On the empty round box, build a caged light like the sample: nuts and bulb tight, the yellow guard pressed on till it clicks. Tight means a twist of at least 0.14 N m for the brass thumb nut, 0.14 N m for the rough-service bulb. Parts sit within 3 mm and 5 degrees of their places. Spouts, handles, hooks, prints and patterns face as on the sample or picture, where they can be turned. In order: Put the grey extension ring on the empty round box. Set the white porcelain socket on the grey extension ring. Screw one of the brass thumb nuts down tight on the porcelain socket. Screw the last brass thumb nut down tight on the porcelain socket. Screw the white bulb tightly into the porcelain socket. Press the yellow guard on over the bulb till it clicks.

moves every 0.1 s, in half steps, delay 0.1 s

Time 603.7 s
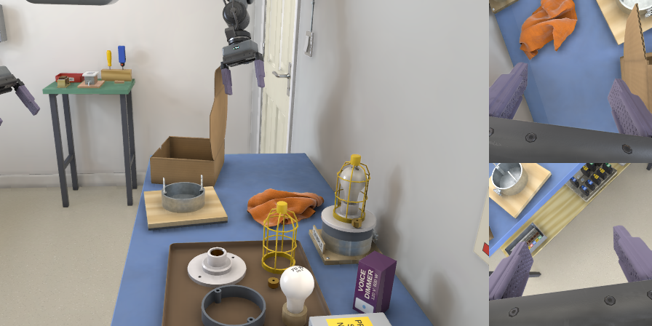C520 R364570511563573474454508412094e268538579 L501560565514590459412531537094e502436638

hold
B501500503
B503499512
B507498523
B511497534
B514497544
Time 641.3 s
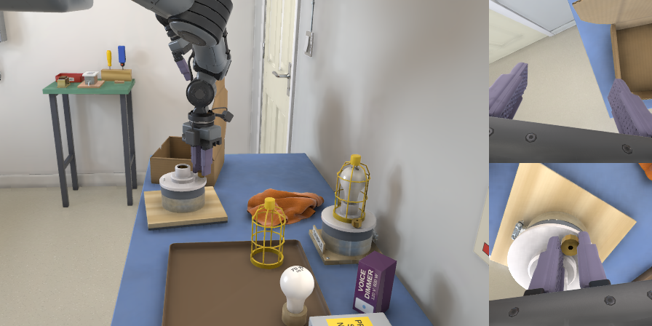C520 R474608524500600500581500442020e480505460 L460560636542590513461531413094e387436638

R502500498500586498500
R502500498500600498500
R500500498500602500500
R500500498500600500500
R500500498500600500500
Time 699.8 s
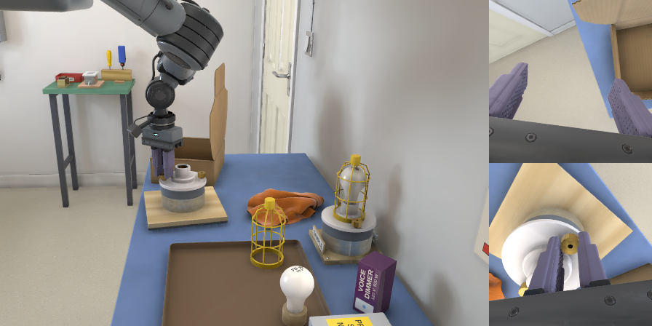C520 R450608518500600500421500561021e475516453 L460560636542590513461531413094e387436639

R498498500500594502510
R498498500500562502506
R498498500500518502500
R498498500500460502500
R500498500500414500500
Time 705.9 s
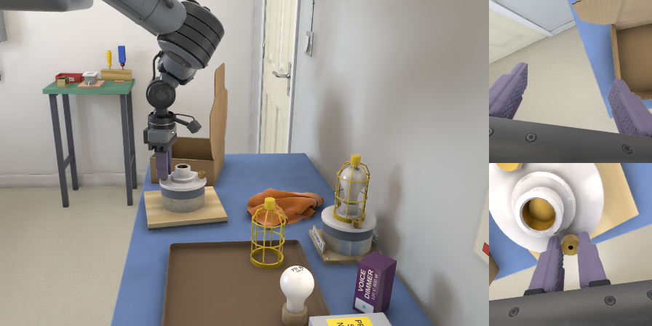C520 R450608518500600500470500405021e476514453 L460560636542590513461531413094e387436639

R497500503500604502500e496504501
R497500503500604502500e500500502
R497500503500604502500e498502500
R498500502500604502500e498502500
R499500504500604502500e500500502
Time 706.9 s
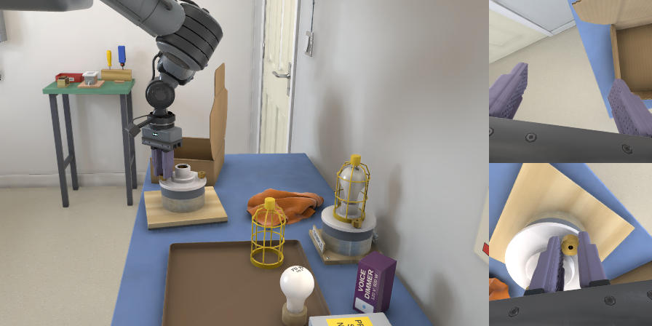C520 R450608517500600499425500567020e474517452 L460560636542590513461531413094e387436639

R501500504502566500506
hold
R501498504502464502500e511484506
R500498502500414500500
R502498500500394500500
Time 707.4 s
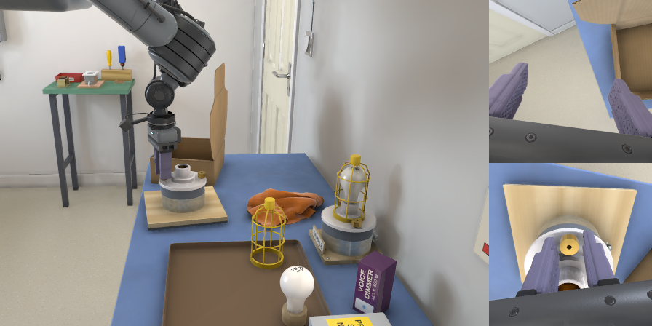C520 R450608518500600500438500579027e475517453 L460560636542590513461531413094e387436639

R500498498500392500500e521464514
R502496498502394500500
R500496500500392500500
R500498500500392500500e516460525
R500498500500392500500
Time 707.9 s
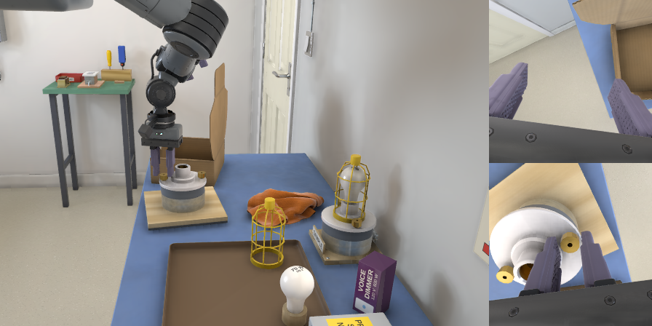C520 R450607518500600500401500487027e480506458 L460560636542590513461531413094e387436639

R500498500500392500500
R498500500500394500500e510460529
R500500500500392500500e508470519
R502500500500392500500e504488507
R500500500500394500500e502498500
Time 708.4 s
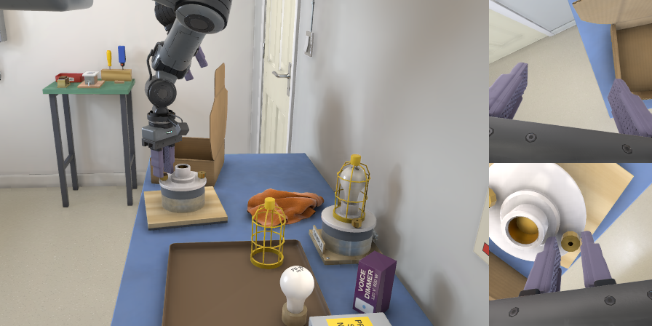C520 R450607518500600500461500408027e482498464 L460560636542590513461531413094e387436639

R500500500502392500500e499504496
R500500500502392500500e500498500
R500500500500392500500e501494504
R500500500500392500500e500502500
R500502500500392500500e499506496
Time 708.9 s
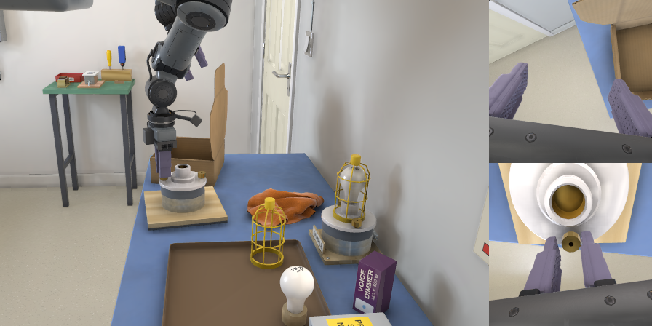C520 R450607518499600500559501419027e482498464 L460560636542590513461531413094e387436639

R500502500500394500500e500502498
R500502500502392500500e500502498
R500502500502392500500e499506496
R500504500500392500500e499498504
R500502500500392500500e499496506
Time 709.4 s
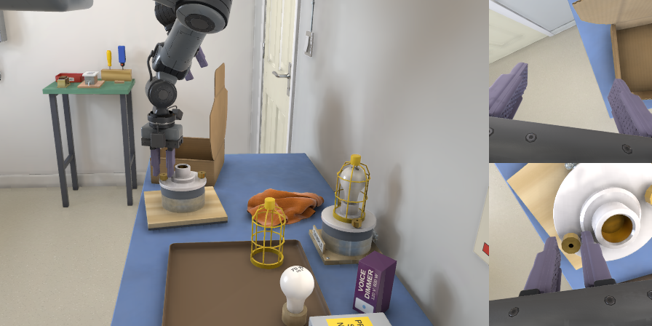C520 R450608518499600500600501509027e482499464 L460560636542590513461531413094e387436639

R500502500502400500485e499504496
R500502498502434500500e499508494
R500500500500468500500
hold
R500500500500498500500
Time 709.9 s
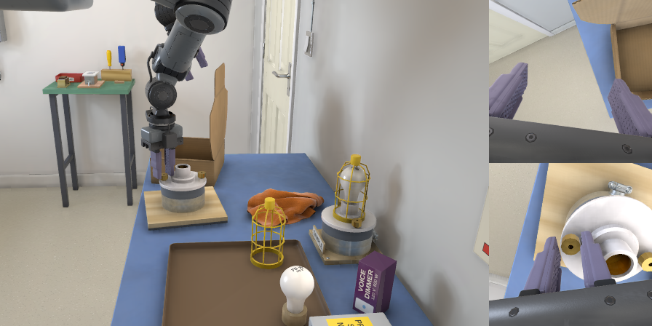C520 R450608518499600500574500567020e482499464 L460560636542590513461531413094e387436639

hold
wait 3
R500500500500546500500
R500500500500592500500
R500500500500606500500
R500500500500608500500
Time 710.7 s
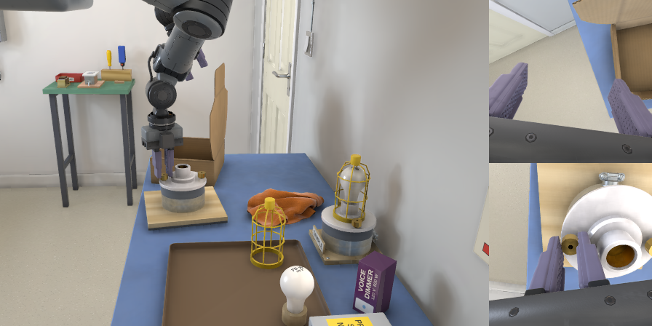C520 R450608518500600500596500528020e480505459 L460560636542590513461531413094e387436639

R500500500500608500500
R500500500500608502500
R498500500500608502500
R498500500498608502500e487522488
R498500500500606502500e493512495
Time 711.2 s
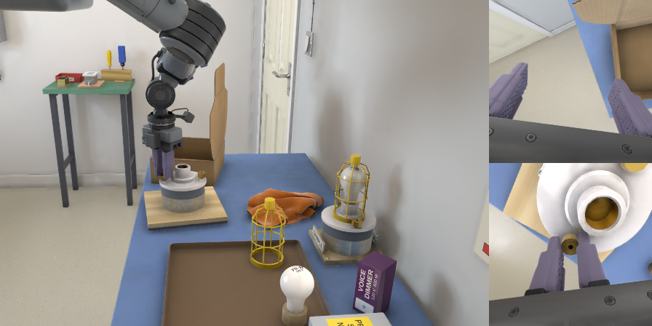C520 R450608518500600500573500431020e476514454 L460560636542590513461531413094e387436639

R498500500500606502500e500502498
R498500500500608502500e503494503
R498500500500608502500e500500500
R498500500500608502500e500500500
R498500502500608502500e500502498
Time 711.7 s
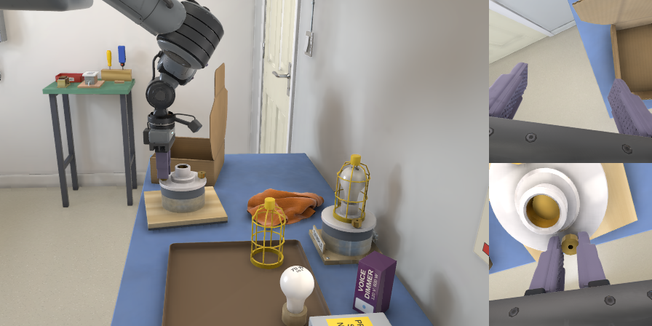C520 R450608518500600500479500402020e476514454 L460560636542590513461531413094e387436639

R498500502500608502500e498504498
R498500502500608500500e500502500
R498500502500608500500e500500500
R498500502500608502500e500498502
R498500502500608502500e502496502
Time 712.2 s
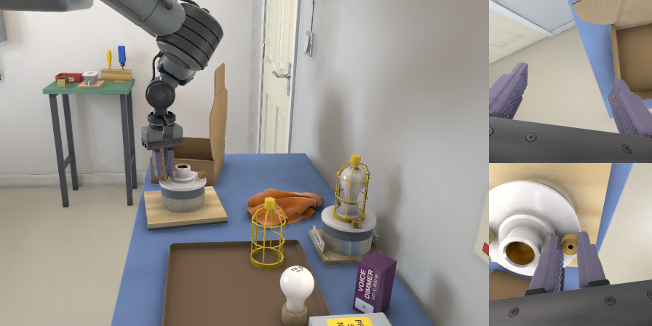C520 R450608518500600500405500469020e476514453 L460560636542590513461531413094e387436639

R498500502500608502500e498504498
R498500502500608502500e498502498
R498500502500608502500e495508495
R500500502500608502500
R500500502500600502510
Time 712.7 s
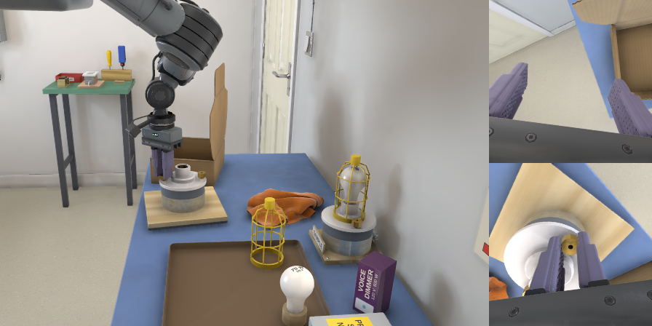C520 R450608518500600500425500566020e474517452 L460560636542590513461531413094e387436639

R500500502500568500507
R500500502500524500500
R500498502502464502500e511484504
R500496502502416500500
R502496500500396500500
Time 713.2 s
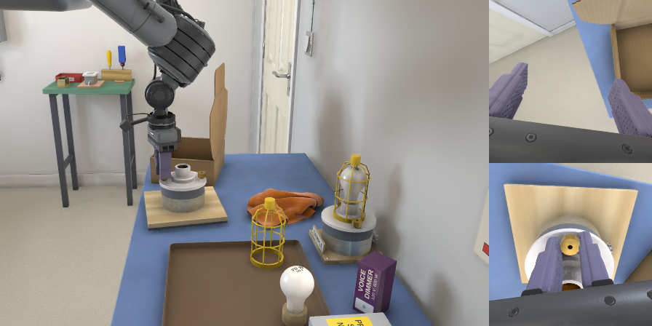C520 R450608518500600501438499579027e475517452 L460560636542590513461531413094e387436639

R500498500500392500500
R500498500500392500500e521462522
R500498500500392500500
R500496500500392500500
R500498498500392500500e515460523
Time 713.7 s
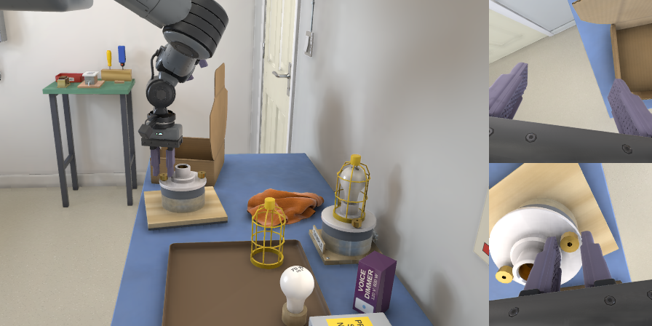C520 R450607518500600500401500487027e480507458 L460560636542590513461531413094e387436639

R500500500500392500500
R500500500500392500500
R500498500500392500500e506472519
R500498500502392500500e504482509
R500500500502394500500e500496502
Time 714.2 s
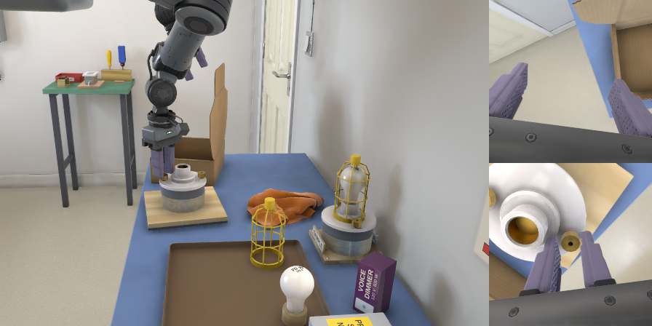C520 R450607518500600500461500408027e482498463 L460560636542590513461531413094e387436639

R500500500500392500500e500500500
R500500500500392500500e500500500
R500500500500392500500e500500500
R500502500500392500500e500504498
R500502500502392500500e499506496
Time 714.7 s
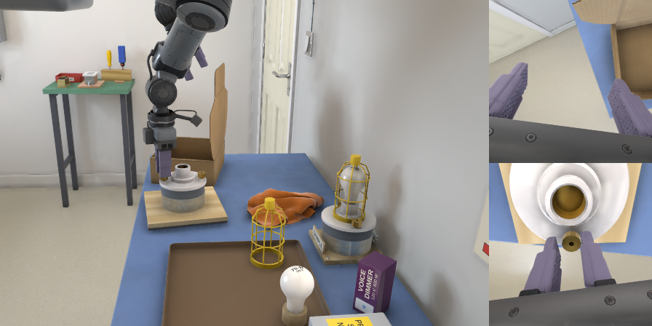C520 R450607518499600500559500419027e482499464 L460560636542590513461531413094e387436639

R500502500502394500500e500496502
R500502500500394500500e499498504
R500502500500392498500e498504500
R500504498502392500500e500502498
R500504500502392500500e500500500
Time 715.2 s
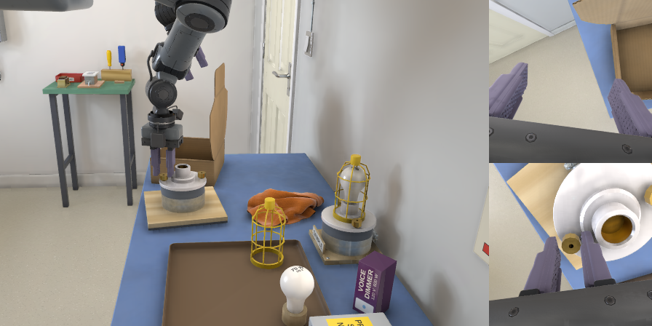C520 R450608518500600500600500509027e482499464 L460560636542590513461531413094e387436639

R502502500500398500485e499506496
R498500500500432500500
R500500500500470500500e500502498
R500500500500490500500
hold
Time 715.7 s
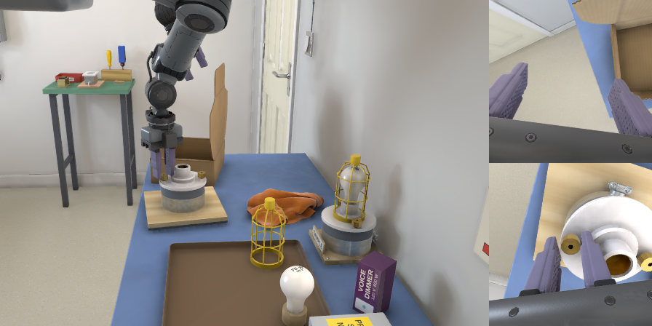C520 R450608518500600500575500567022e481499463 L460560636542590513461531413094e387436639

hold
hold
hold
R500500500500546500500
R500500500500592500500
R500500500500606500500
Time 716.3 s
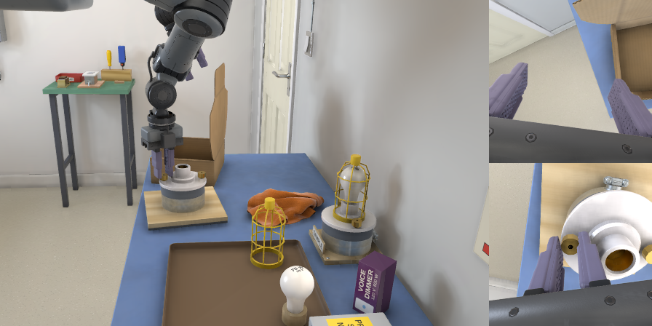C520 R450608518500600500593500538021e481503461 L460560636542590513461531413094e387436639

R500500500500606500500
R500500500500608500500
R500500500500608502500
R498500500500608502500
R498500500500608502500e489520488
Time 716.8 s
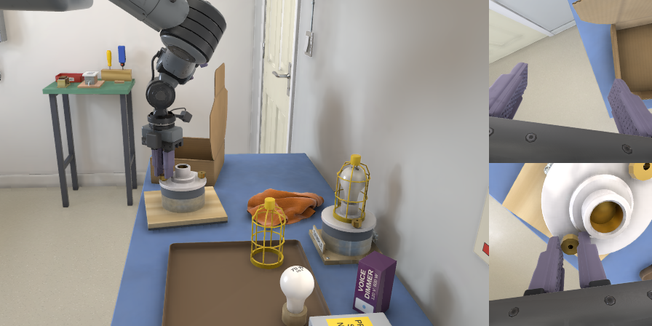C520 R450608518500600500580500439021e476514454 L460560636542590513461531413094e387436639

R498500500500606502500e497506497
R498500500500608502500e500500500
R498500500500608502500e502498500
R498500500500608502500e499502496
R498500500500608502500e500502498
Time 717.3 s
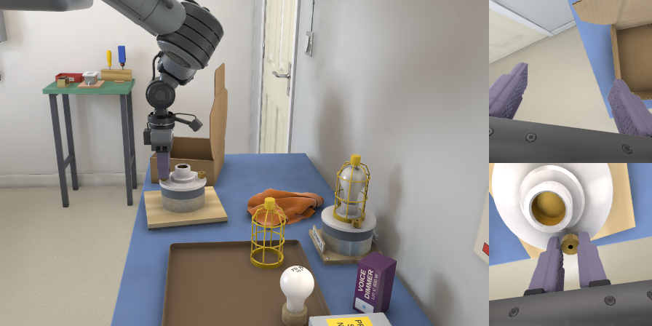C520 R450608518500600500489500401021e476514454 L460560636542590513461531413094e387436639

R498500500500608502500e500502498
R498500502500608500500e500502498
R498500502500608500500e502496502
R498500502500608502500e500498500
R498500502500608502500e500502498
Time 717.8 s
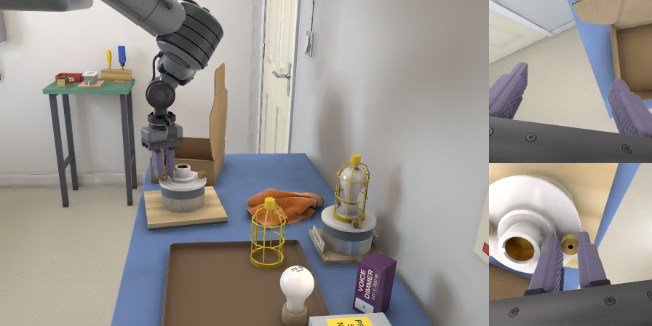C520 R450608518500600500409500459021e476514453 L460560636542590513461531413094e387436639

R498500502500608500500e500500500
R498500502500608500500e498504498
R498500502500608502500e500500500
R501500504500608502500
R501500504500608502500e487522486
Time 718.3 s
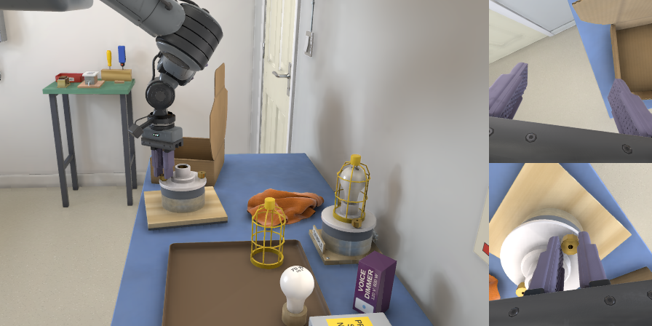C520 R450608518500600500418500558021e475516453 L460560636542590513461531413094e387436639

R500500502502600500510
R500500502502568500506
R500498502500524502500
R500498502500464502500
R500496502502416500500
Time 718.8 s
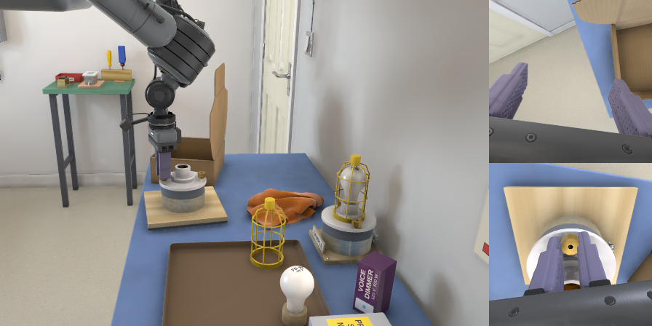C520 R450608518499600500446500584027e473519451 L460560636542590513461531413094e387436639

R500496500502396500500e524464515
R500498500500392500500
R502498500500392500500
R500498500500392500500
R500496500500392500500e517458523
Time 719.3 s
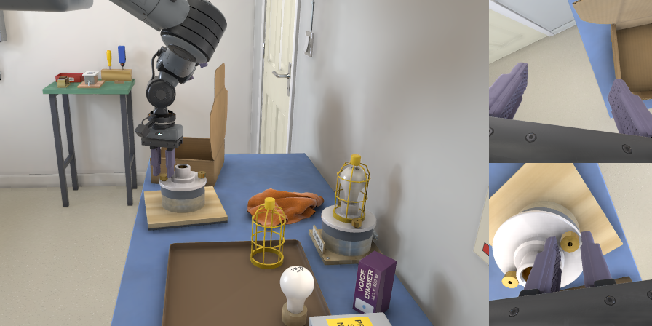C520 R450607518500600500400500498027e478510456 L460560636542590513461531413094e387436639

R500496500500392500500
R500498500502392500500
R500500498500392500500e512460526
R500500500500392500500
R500500502500392500500e505480513
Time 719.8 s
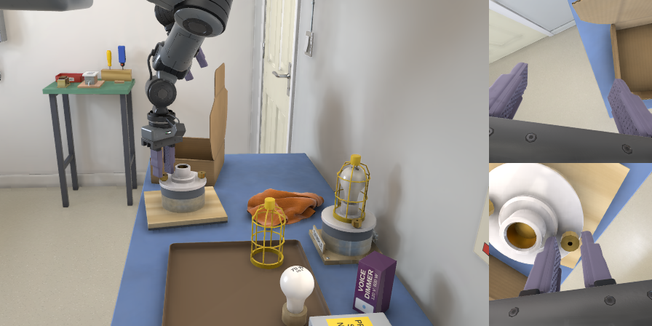C520 R450607518500600500451500413027e482498464 L460560636542590513461531413094e387436639

R500500500500392500500e500502498
R500500498500392500500e499508494
R500500500502394500500e501502496
R500500500502394500500e502498500
R502500500500392500500e500498502
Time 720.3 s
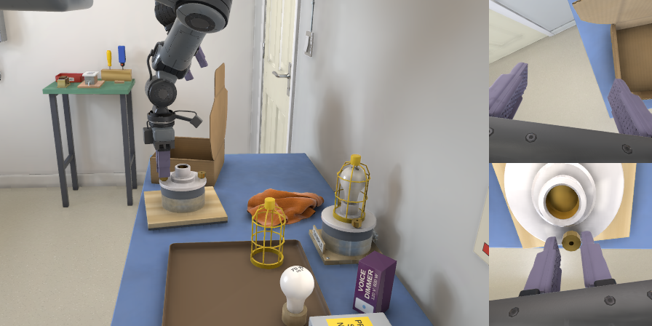C520 R450607518500600500550501413027e482498463 L460560636542590513461531413094e387436639

R500502500500392500500e498500502
R500502500502392500500e498500502
R500504500502392500500e500504498
R500504500500392500500e497508497
R500502500500392500500e498504500
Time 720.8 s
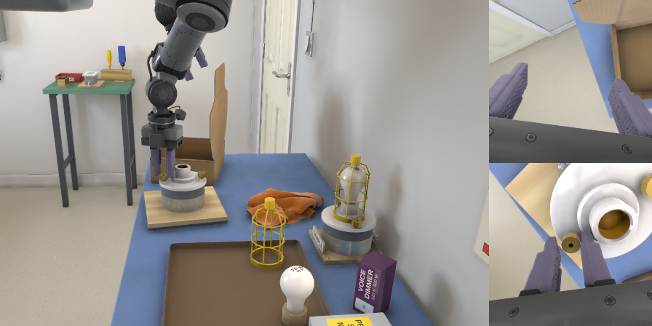C520 R450608518499600500600501499027e482499463 L460560636542590513461531413094e387436639

R500502500502392500500e500500500
R500502500502398500485e499506496
R500502500500432500500e497508497
R500500500500470500500
R500500500500490500500
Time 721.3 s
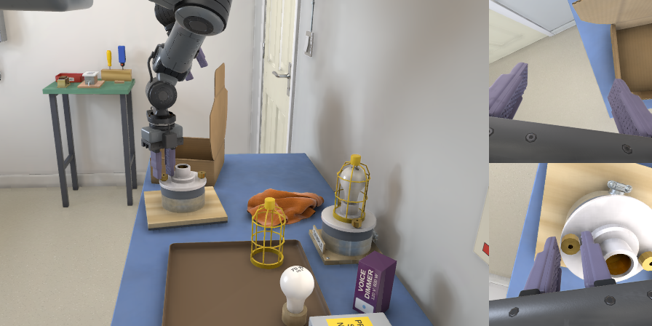C520 R450608518499600500575500566027e481500463 L460560636542590513461531413094e387436639

hold
hold
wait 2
R500500500500542500500
R500500500500584500500
R500500500500598500500
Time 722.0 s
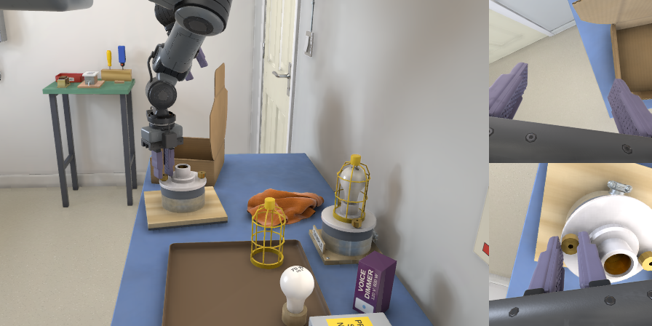C520 R450608518500600500587500549020e481503461 L460560636542590513461531413094e387436639

R500500500500598500500
R500500500500598500500
R500500500500600500500
R500500500500598500500
R498500500500598502500
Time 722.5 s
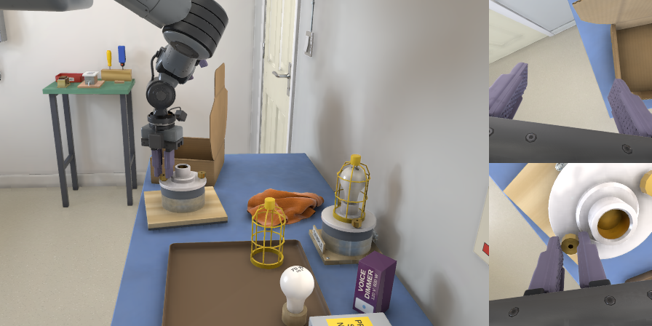C520 R450608518500600501590500457020e477513454 L460560636542590513461531413094e387436639

R498500500500600502500e495510495
R498500500500598502500e498502500
R498500500500598502500e498504498
R498500500500598502500e500498502
R498500500500598502500e500500500
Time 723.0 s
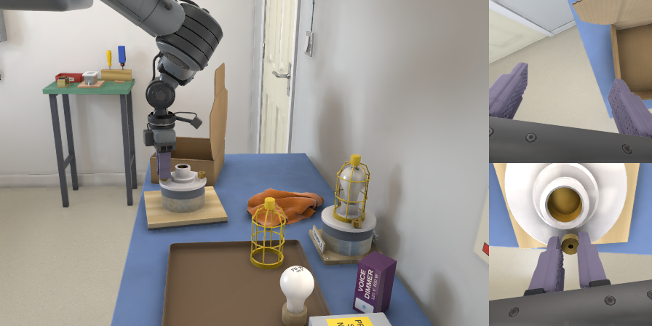C520 R450608518500600500518500402020e476514453 L460560636542590513461531413094e387436639

R498500500500600502500e500498502
R498500500500600500500e500500500
R498500502500598500500e500500502
R498500502500598502500e502498502
R498500502500600502500e500502500
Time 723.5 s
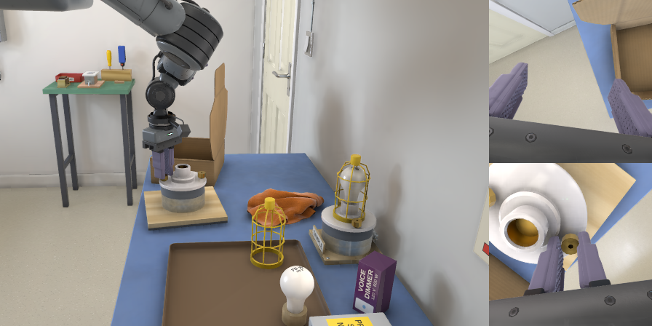C520 R450608518500600500431500428020e476514453 L460560636542590513461531413094e387436639

R498500502500600502500e500498502
R498500502500596502500
R498500502500586502500e498504498
R498500502500576502500e502496502
R498500502500566502500e500498500
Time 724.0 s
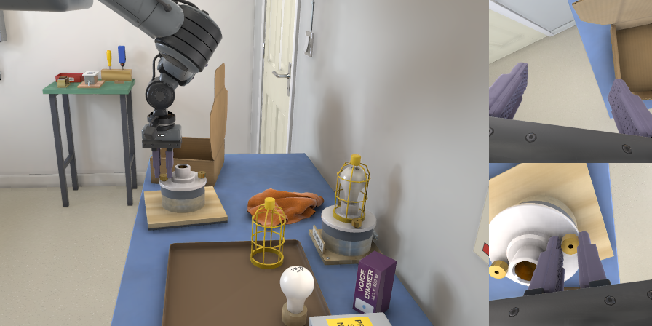C520 R450608518500600500400500508020e476515453 L460560636542590513461531413094e387436639

R498500502500558502500e502494502
R500500502500548502500
R500500502500538500500
R500500502502524500500
hold
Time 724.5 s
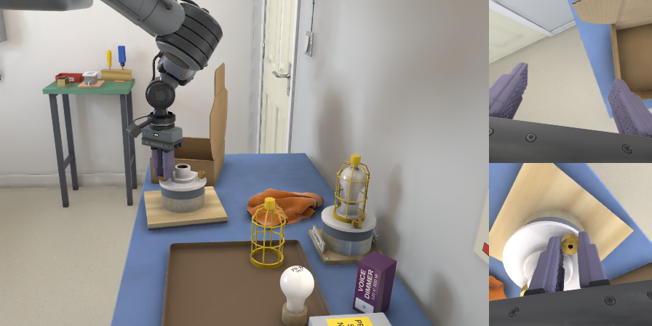C520 R450608518500600500414500551020e475515453 L460560636542590513461531413094e387436639

hold
R500500502500502502510
R500500502500502502506
hold
hold
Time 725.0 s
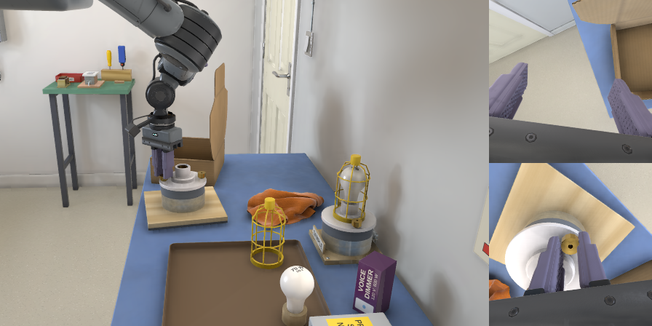C520 R450608518500600500415500552020e475515453 L460560636542590513461531413094e387436639

hold
hold
hold
hold
R500478500500496500500e517474511
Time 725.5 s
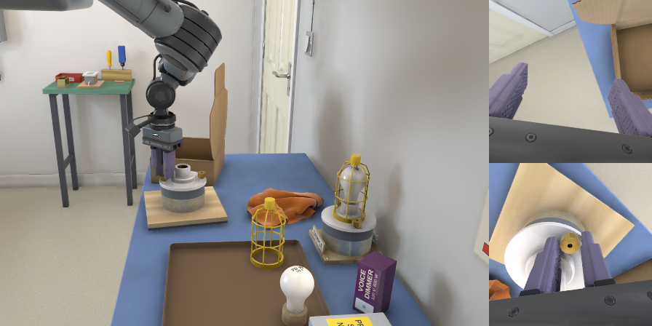C520 R450608518499600500415499553026e475515453 L460560636542590513461531413094e387436639

R503458495500490500540e532448514
R523454473500474498540e544426495
R539462445500456500540e545426464
R554478425500450500540
R560492416500450500540
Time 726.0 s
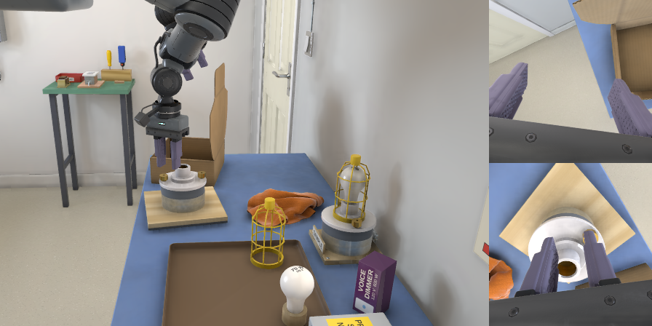C520 R458598507500600500403500526046e486499446 L460560636542590513461531413094e387436639

R561498413498452500532e513472407
R564502415498454500500e508472410
R564502415500452500500e504464415
R564500415500452500500e501460420
R563500413500452500500e496460425
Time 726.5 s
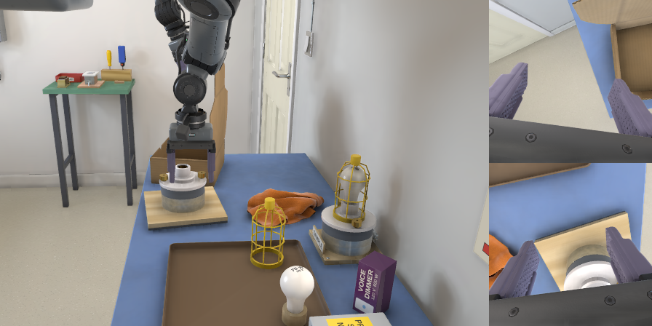C520 R475598483500600500402500480078e488489422 L460560636542590513461531413094e387436639

R561502413500452500500e491464430
R563502413500452500500e488464435
R564500415500452500500e484470436
R564500415500452500500e475488432
R561502413500452500500e472494436
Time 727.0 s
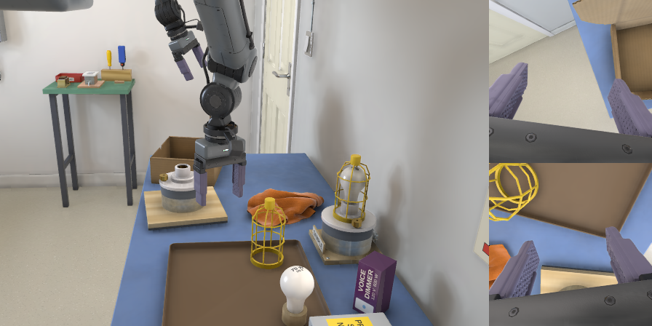C520 R493598459499600500421500438078e484481403 L460560636542590513461531413094e387436639

R561502413500452500500e471496443
R564500415500452498500e476492454
R564500415500452498500e478498462
R566500414500452498500e478498466
R561502413500452500500
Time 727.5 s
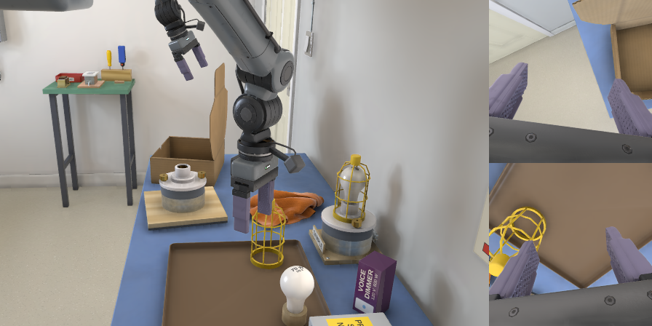C520 R510599435500600500457500410078e477480390 L460560636542590513461531413094e387436639

R562500415500452500500e491496486
R562500417500454500500e489502488
R553502423500456500500
R538510447500466498500
R522516471500478498500
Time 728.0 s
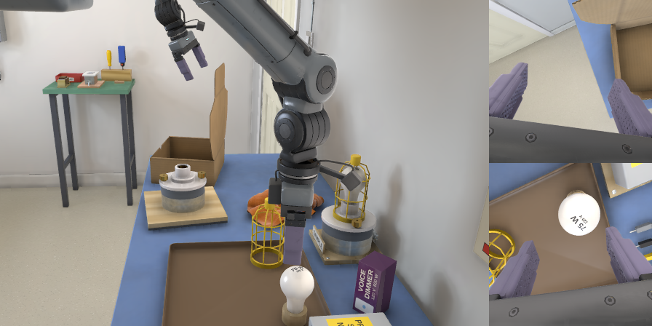C520 R525600414500600500496500400078e476480389 L460560636542590513461531413094e387436639

R508514488
R503504497
hold
R500500500500500500500
R500500500
R500504500
R500518500
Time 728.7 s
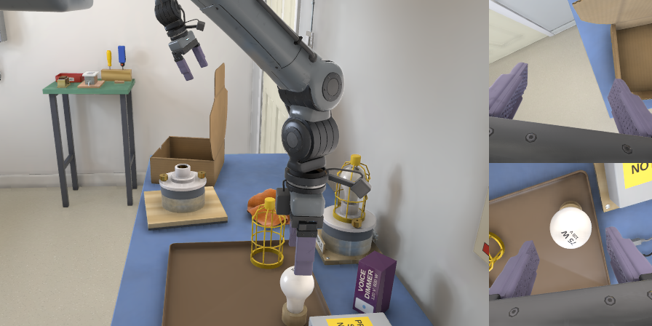C520 R527601413500600500501500400078e476481390 L460560636542590513461531413094e387436639

R498534500
R498548502
R500552500
R500546500
R500536500
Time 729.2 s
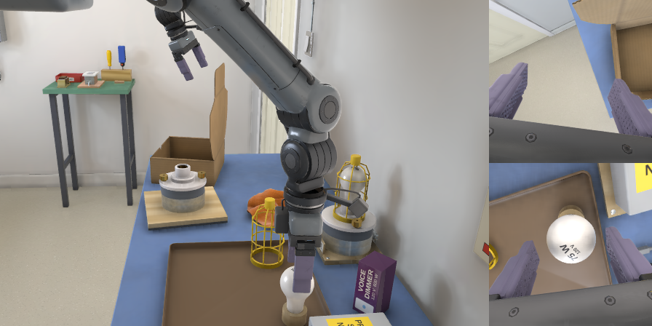C520 R526613413500600500501500400078e478490395 L460560636542590513461531413094e387436639

R500530500
R500526500
R500514500
hold
hold
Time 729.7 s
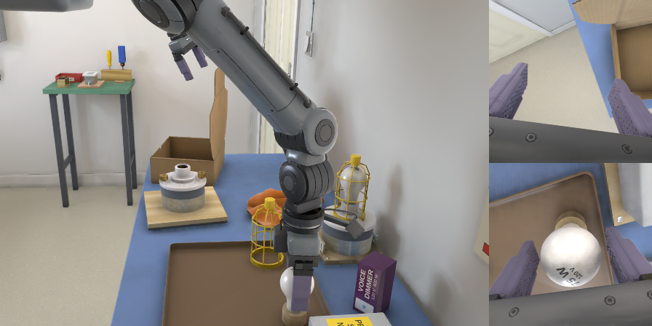C520 R526619413500600500500500400078e478494398 L460560636542590513461531413094e387436639

R500500500500500500479
hold
hold
hold
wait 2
R500500500500500500497
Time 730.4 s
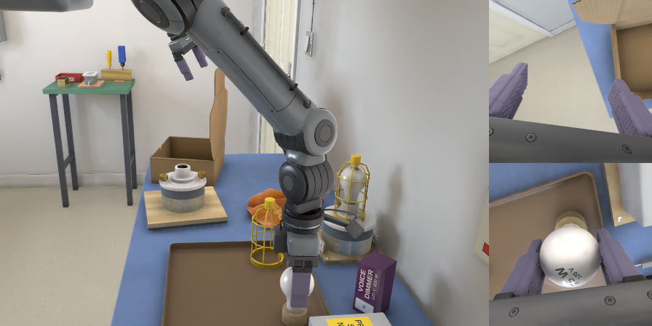C520 R526619413500600500500500400059e478494398 L460560636542590513461531413094e387436639

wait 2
R500480500
R500454500498498500500
R500428502500484500500
R494414509500468500500
R480418533500450500500e493444469
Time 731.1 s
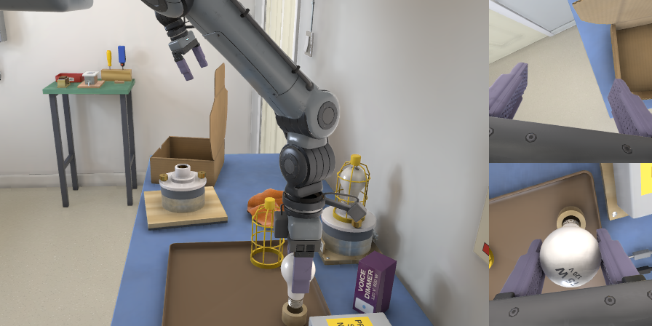C520 R526607413500600500509500400059e477483391 L460560636542590513461531413094e387436639

R466436560500434502500e494460481
R454458579500432502500e501480496
R447476587500436500500e505490505
R445484589500438500500
R447486589500440502500
